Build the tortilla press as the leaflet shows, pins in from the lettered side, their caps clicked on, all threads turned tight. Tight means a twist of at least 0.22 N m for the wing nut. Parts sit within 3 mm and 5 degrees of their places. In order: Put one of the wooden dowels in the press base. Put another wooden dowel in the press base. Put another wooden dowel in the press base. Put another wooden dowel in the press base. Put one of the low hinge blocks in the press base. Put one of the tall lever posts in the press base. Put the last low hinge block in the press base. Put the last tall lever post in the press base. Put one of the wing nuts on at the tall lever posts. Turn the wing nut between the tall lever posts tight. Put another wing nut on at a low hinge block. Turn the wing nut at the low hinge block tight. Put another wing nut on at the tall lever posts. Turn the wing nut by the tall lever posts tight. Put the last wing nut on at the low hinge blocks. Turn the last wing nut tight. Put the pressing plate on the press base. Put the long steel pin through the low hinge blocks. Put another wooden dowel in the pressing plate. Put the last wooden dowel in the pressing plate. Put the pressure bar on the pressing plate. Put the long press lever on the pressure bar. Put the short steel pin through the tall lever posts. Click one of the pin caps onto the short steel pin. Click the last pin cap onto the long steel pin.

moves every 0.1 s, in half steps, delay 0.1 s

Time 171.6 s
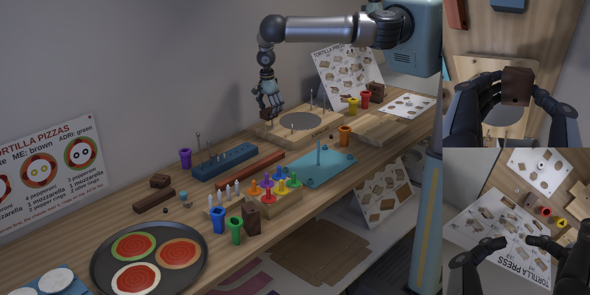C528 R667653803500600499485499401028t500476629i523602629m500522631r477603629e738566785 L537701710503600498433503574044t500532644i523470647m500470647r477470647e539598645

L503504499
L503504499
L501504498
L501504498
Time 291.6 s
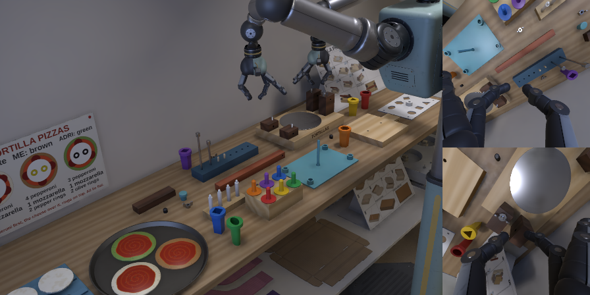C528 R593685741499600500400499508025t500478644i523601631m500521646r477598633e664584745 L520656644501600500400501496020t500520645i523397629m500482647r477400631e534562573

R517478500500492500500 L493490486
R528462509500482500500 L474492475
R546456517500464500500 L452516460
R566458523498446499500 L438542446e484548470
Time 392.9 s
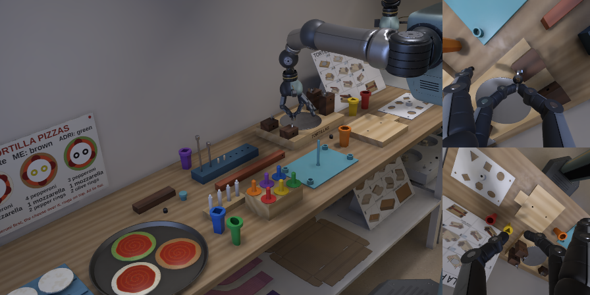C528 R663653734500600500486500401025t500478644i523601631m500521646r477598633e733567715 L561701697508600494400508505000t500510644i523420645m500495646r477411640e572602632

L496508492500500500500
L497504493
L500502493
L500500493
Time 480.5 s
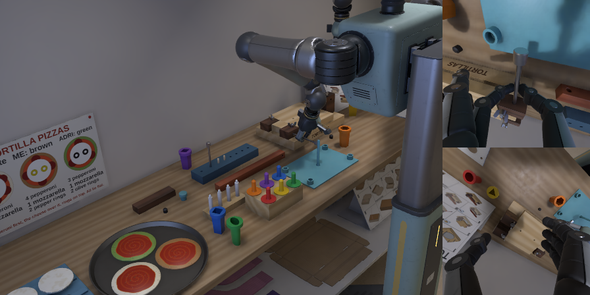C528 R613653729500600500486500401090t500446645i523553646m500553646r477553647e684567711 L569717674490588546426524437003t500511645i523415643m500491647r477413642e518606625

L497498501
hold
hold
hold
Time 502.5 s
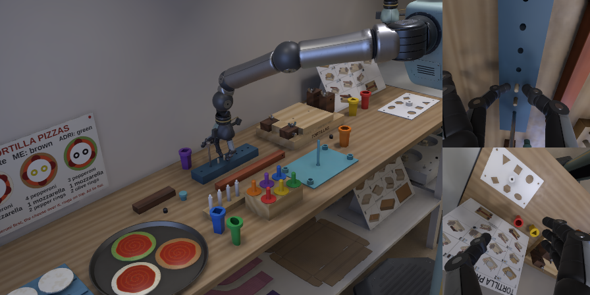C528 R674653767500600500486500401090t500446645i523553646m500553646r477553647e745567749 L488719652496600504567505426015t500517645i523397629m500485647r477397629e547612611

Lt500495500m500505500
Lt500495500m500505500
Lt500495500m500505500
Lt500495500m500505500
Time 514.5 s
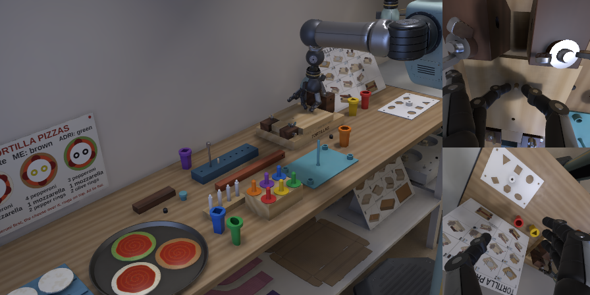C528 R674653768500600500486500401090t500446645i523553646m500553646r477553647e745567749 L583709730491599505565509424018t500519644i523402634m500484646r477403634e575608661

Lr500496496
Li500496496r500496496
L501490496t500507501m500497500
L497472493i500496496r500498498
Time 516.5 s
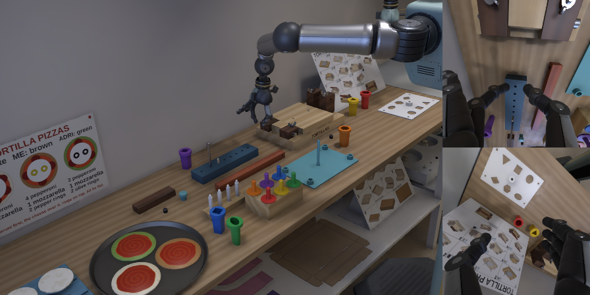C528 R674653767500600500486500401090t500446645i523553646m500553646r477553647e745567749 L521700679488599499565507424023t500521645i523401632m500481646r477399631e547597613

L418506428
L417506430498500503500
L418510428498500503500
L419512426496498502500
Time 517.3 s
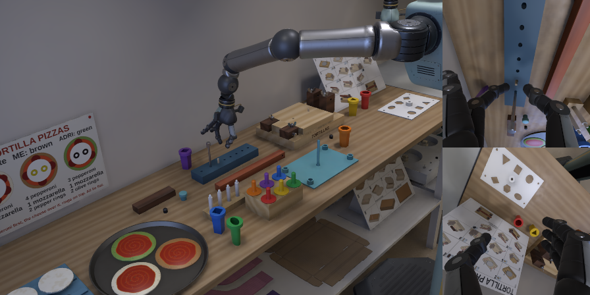C528 R674653767500600500486500401090t500446645i523553646m500553646r477553647e745567749 L485707649487599495566505425023t500521645i523401632m500481646r477399631e546604608

L491532489
L502518497
L504506498
L503502499
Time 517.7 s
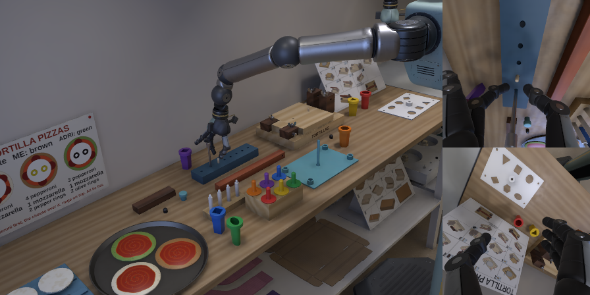C528 R674653767500600500486500401090t500446645i523553646m500553646r477553647e745567749 L483713647486599495566505425023t500521645i523401632m500481646r477399631e546608610

hold
hold
hold
hold
hold
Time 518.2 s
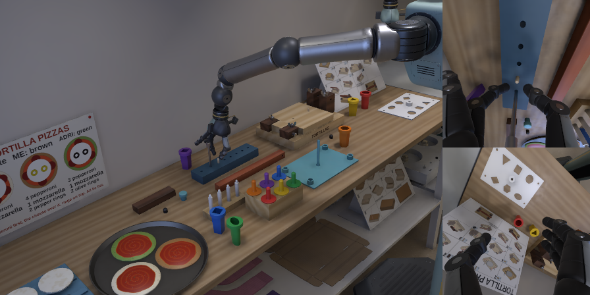C528 R674653767500600500486500401090t500446645i523553646m500553646r477553647e745567749 L482714647486599495566505425023t500521645i523401632m500481646r477399631e546608610

L506496499
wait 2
L503498499
hold
L504500498
L504510498
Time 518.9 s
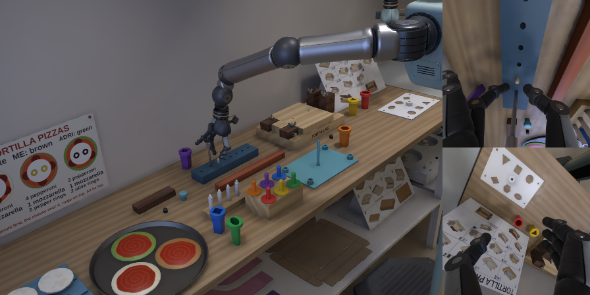C528 R674653767500600500486500401090t500446645i523553646m500553646r477553647e745567749 L483714647486599495566505425023t500521645i523401632m500481646r477399631e546608610

L504522498
L503522499
L503516499
L503510499
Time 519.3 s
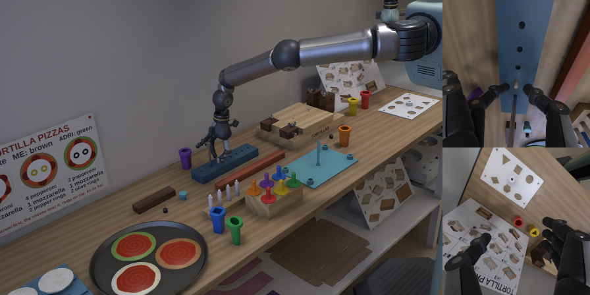C528 R674653767500600500486500401090t500446645i523553646m500553646r477553647e745567749 L483718647486599495566505425023t500521645i523401632m500481646r477399631e547611612

L504506498
L504502498
hold
hold
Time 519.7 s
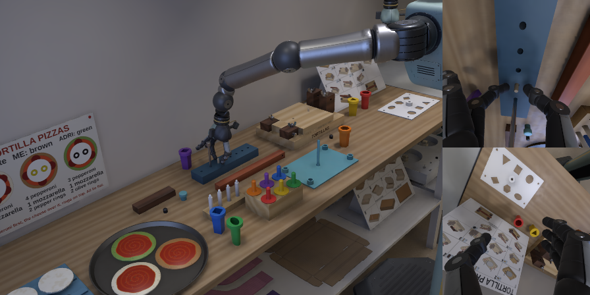C528 R674653767500600500486500401090t500446645i523553646m500553646r477553647e745567749 L483719647486599495566505425022t500520645i523401632m500481646r477399631e547612612

Lt500499499
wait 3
L502500497
L501500496
Lt500501501
hold
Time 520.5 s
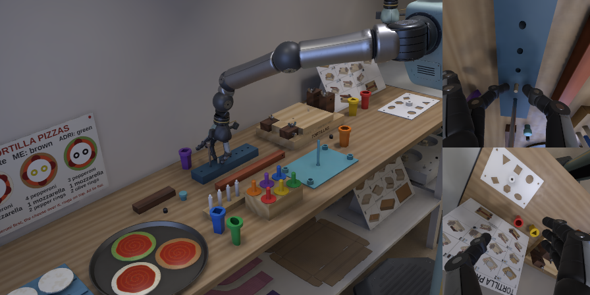C528 R674653767500600500486500401090t500446645i523553646m500553646r477553647e745567749 L483719647486599495566505425022t500520644i523401632m500481646r477399631e547613612

hold
Lt500498500i500497497m500503500r500498498
Lt500496500m500505500
hold
Lt500496500m500505500
Lt500496500m500505500
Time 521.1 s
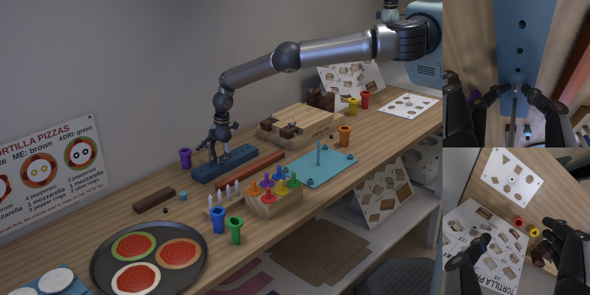C528 R674653767500600500486500401090t500446645i523553646m500553646r477553647e745567749 L483720647486599495566505425014t500517644i523401633m500485646r477400632e547613612

Lm500505500
Lt500496500m500505500
Lm500505500
Lt500496501m500501500
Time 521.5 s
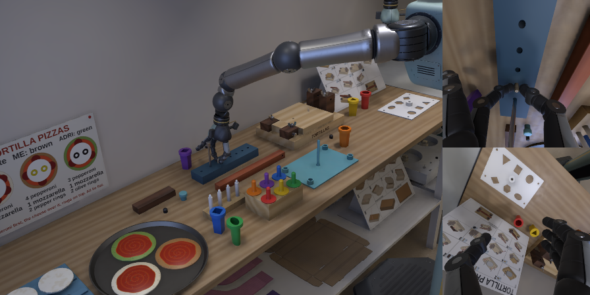C528 R674653767500600500486500401090t500446645i523553646m500553646r477553647e745567749 L483720647486599495566505425006t500513644i523401633m500490647r477400632e547613612

Lt500499500m500505498r500498498
Lt500496498i500499499m500510495r500501500
Li500503503m500511495r500505504
Lt500494497i500506504m500511495r500506505
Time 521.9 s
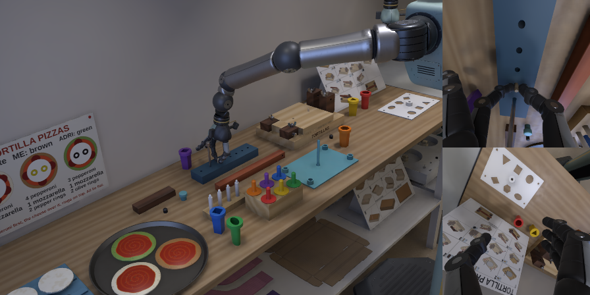C528 R674653767500600500486500401090t500446645i523553646m500553646r477553647e745567749 L483720647486599495566505425004t500513645i523402633m500491646r477403634e547613612

Lt500494498i500506504m500510496r500505504
Li500506504r500503502
Li500507504r500503502
L504496498i500507504
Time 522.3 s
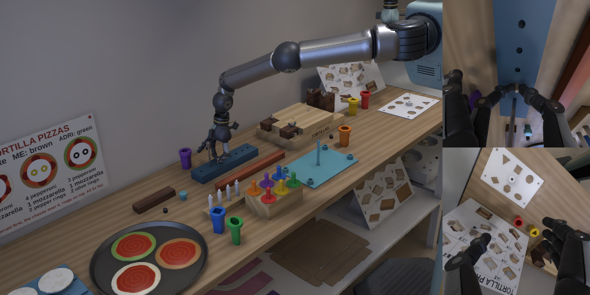C528 R674653767500600500486500401090t500446645i523553646m500553646r477553647e745567749 L483720647486599495566505425004t500512644i523410639m500491646r477409639e547613612

L504488498i500507504r500502501
L502480497i500507504r500503501
L502472497
L504474498i500504502r500505503
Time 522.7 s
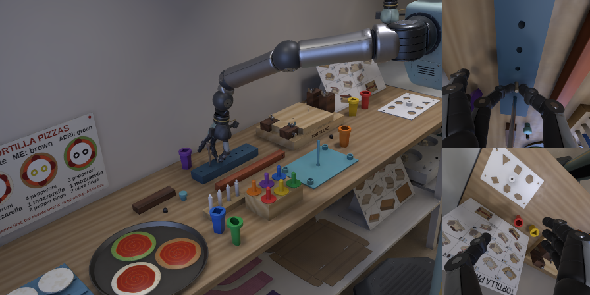C528 R674653767500600500486500401090t500446645i523553646m500553646r477553647e745567749 L483717647486599495566505425004t500512645i523418643m500491646r477413641e547610610

L503480499r500507504
hold
L503496499i500502500r500503501
hold
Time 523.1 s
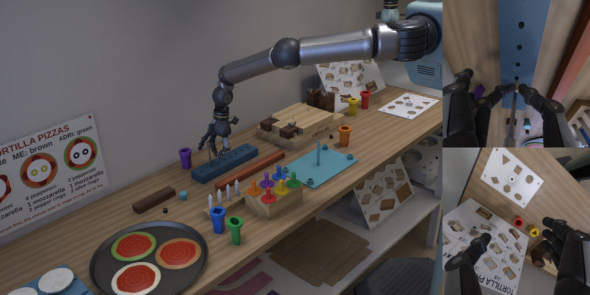C528 R674653767500600500486500401090t500446645i523553646m500553646r477553647e745567749 L483714647486599495566505425004t500512645i523422645m500491646r477420644e546609610

Li500501500r500502500
hold
L502496497
hold
hold
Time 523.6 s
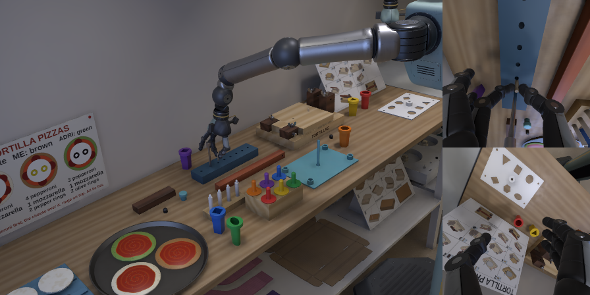C528 R674653767500600500486500401090t500446645i523553646m500553646r477553647e745567749 L483714647486599495566505425004t500512645i523422645m500491646r477422644e546609610

L514480507
L528464519500502500500
L551462539500512500500
L571470555498520499500
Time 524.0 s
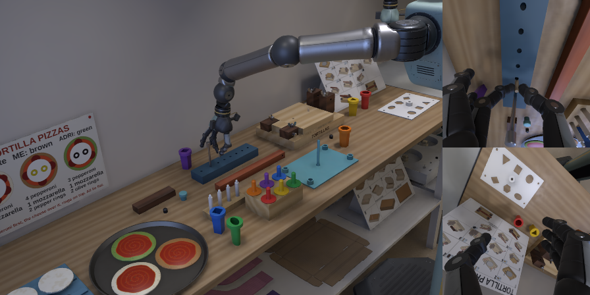C528 R674653767500600500486500401090t500446645i523553646m500553646r477553647e745567749 L487709650486599495565505424004t500512645i523422645m500491646r477422644e546604607

L580476564497524498500
L581482567498526499500
L583486566498526499500
L582486565498524499500
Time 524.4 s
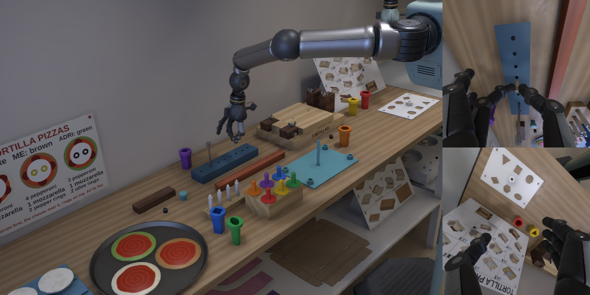C528 R674653767500600500486500401090t500446645i523553646m500553646r477553647e745567749 L503705664486599496549504413004t500512645i523422645m500491646r477422644e546600609

L580486564497524498500e507488543
L582486565498524499500e511486548
L582488565498526499500e512490549
L582488565498526499500e515494553
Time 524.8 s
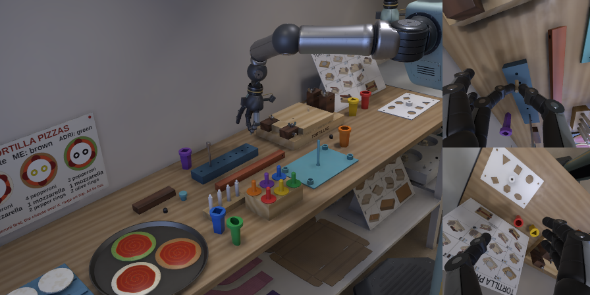C528 R674653767500600500486500401090t500446645i523553646m500553646r477553647e745567749 L521702678486599497533502406004t500512645i523422645m500491646r477422644e548598617

L582490565498524499500e518496558
L582488565498524499500
L583492563498526499500
L580490564498526499500
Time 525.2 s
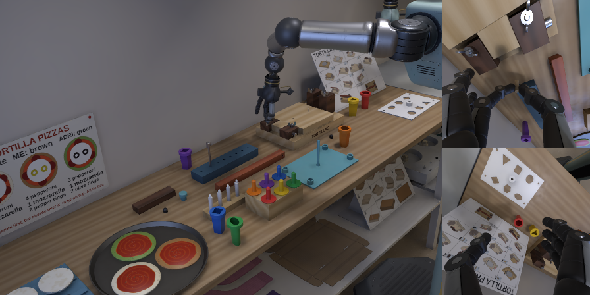C528 R674653767500600500486500401090t500446645i523553646m500553646r477553647e745567749 L538700693486599498514501401004t500512645i523422645m500491646r477422644e552597629

L582494565497524501500
L580494564497524501500e540498573
L577500562498520499500e544498571
L568504556500514500500
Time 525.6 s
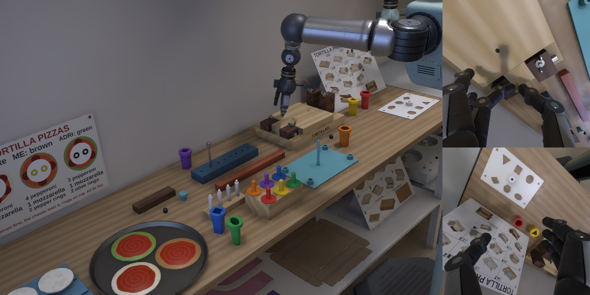C528 R674653768500600500486500401090t500446645i523553646m500553646r477553647e745567749 L556699708485599499495498400004t500512645i523422645m500491646r477422644e560596644

L546514536
L525518517
L508516503
L499508497
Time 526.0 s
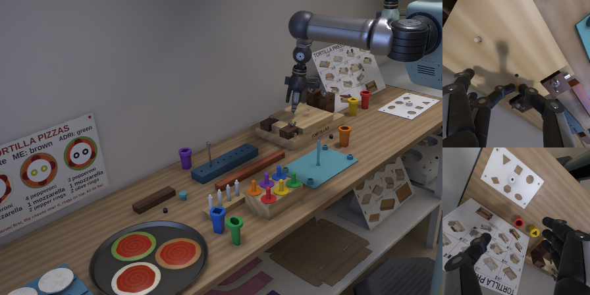C528 R674653768500600500486500401090t500446645i523553646m500553646r477553647e745567749 L565702715485599499491498400004t500512645i523422645m500491646r477422644e564599650

hold
L501500496
hold
hold
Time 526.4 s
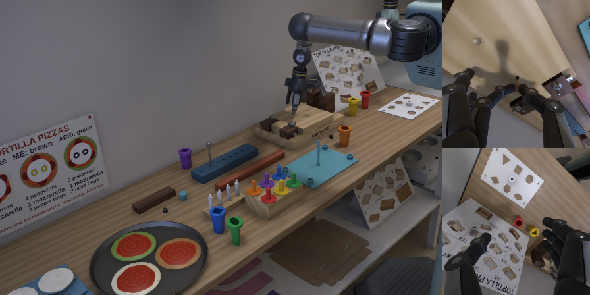C528 R674653768500600500486500401090t500446645i523553646m500553646r477553647e745567749 L565703715485599500491498400004t500512645i523422645m500491646r477422644e564599650

hold
hold
hold
hold
Lt500493497m500509497r500501501
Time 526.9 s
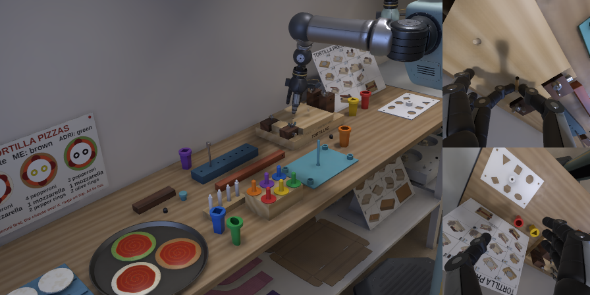C528 R674653768500600500486500401090t500446645i523553646m500553646r477553647e745567749 L565703715485599500491498400004t500512645i523422645m500491646r477422644e564599649

L498500496
L496500495
hold
hold
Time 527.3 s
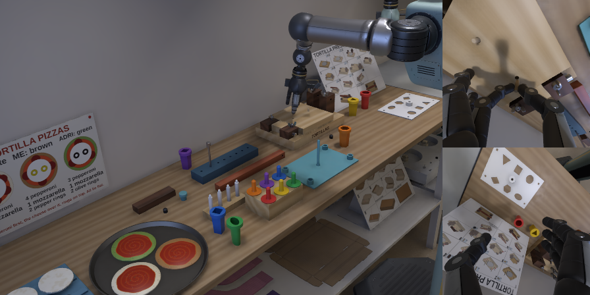C528 R674653768500600500486500401090t500446645i523553646m500553646r477553647e745567749 L564703715485599500491498400003t500512644i523422645m500491647r477423645e564599649

hold
L502506494507502500500
L500510493514502497500
L498510492514500497500
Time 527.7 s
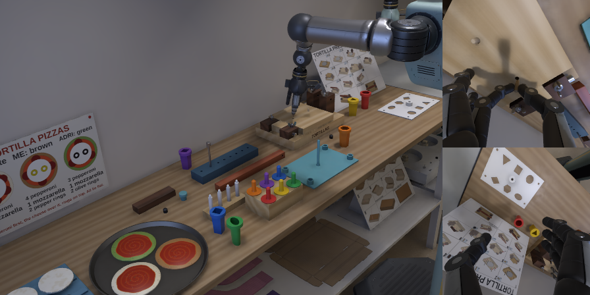C528 R674653768500600500486500401090t500446645i523553646m500553646r477553647e745567749 L564705714486599505491503400003t500511644i523422645m500491647r477423645e561600646

L500506493510500500500
L501502496506500499500
L501500498
hold
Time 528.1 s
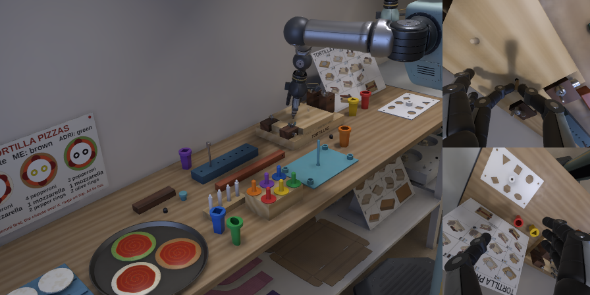C528 R674653767500600500486500401090t500446645i523553646m500553646r477553647e745567749 L564706714487599509491508401003t500511644i523422645m500491647r477423645e559601643

hold
hold
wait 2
L501500496502500501500
L499502497503500499500t500495498m500511496
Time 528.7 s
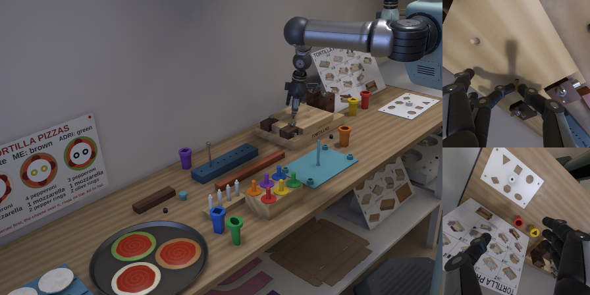C528 R674653768500600500486500401090t500446645i523553646m500553646r477553647e745567749 L564706714487599510491508401003t500511644i523422645m500491647r477423645e559601643

L498504496503500499500
hold
L499502497
L499502497
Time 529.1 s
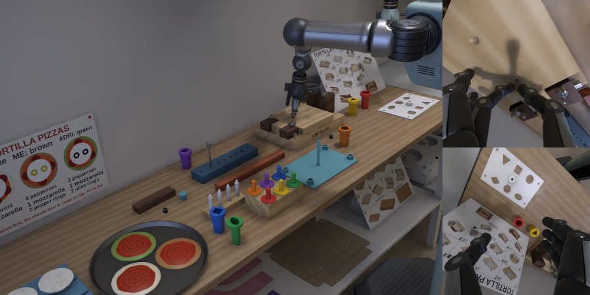C528 R674653768500600500486500401090t500446645i523553646m500553646r477553647e745567749 L564707714487599511491510401003t500512644i523422645m500491647r477423645e559602642

hold
L501502496
hold
hold
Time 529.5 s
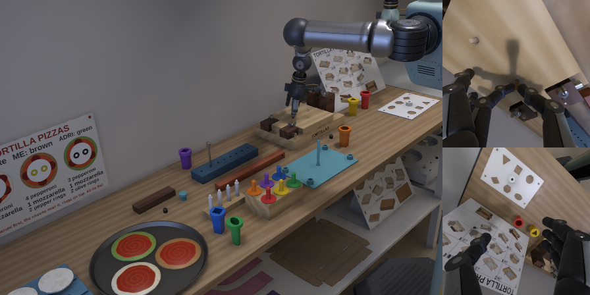C528 R674653768500600500486500401090t500446645i523553646m500553646r477553647e745567749 L564707714487599511491509401003t500512644i523422645m500491647r477423645e559602642

hold
hold
L499500497
hold
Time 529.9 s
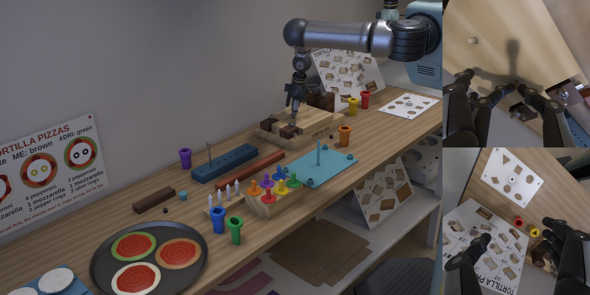C528 R674653768500600500486500401090t500446645i523553646m500553646r477553647e745567749 L564707714487599511491509401003t500512644i523422645m500491647r477423645e559602642

L501502496
hold
L499502497
L499500497
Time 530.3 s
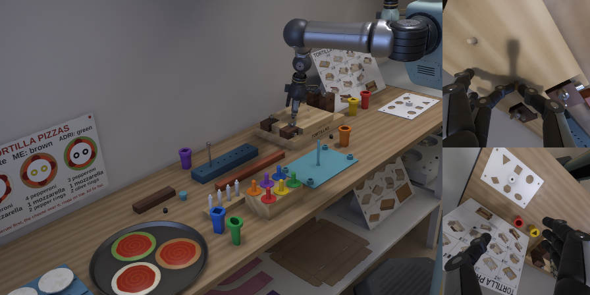C528 R674653768500600500486500401090t500446645i523553646m500553646r477553647e745567749 L564708714487599511491510401003t500512644i523422645m500491647r477423645e559602642

hold
hold
L499502497
L499504497
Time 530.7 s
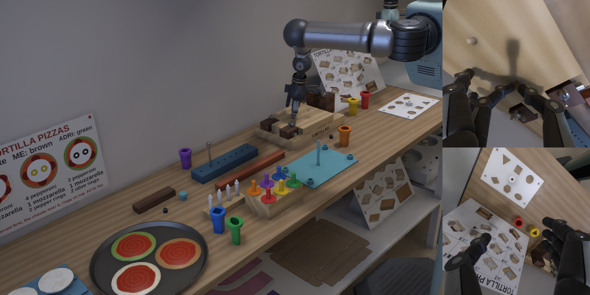C528 R674653768500600500486500401090t500446645i523553646m500553646r477553647e745567749 L564708714487599511491509401003t500512644i523422645m500491647r477423645e559603642

L501506496
L501504496
L501502496
hold
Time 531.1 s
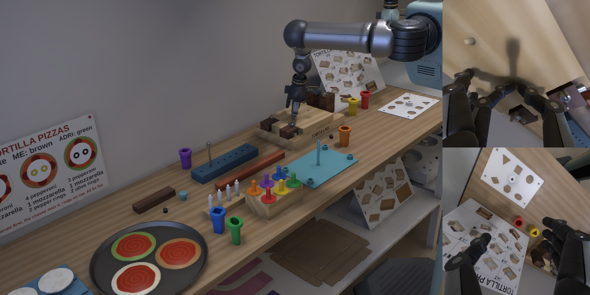C528 R674653768500600500486500401090t500446645i523553646m500553646r477553647e745567749 L564709714487599511491510401003t500512644i523422645m500491647r477423645e559603642

hold
L499500497t500497499m500508496
Lt500499500m500503499
Lt500501500m500499500
